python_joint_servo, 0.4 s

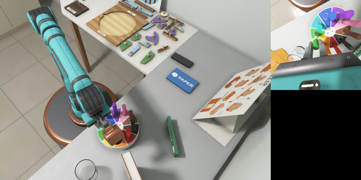R joints 35 -17 110 0 87 -4, 402 -234 169, 0 0 -100, 50 86 0, 20. Base. Camera 704 -513 1027, -22 50 -84, 92 39 -1
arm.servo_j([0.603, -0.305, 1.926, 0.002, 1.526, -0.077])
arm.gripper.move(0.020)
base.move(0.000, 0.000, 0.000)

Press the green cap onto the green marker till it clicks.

arm.servo_j([0.601, -0.306, 1.945, 0.002, 1.508, -0.074])
arm.gripper.move(0.000)
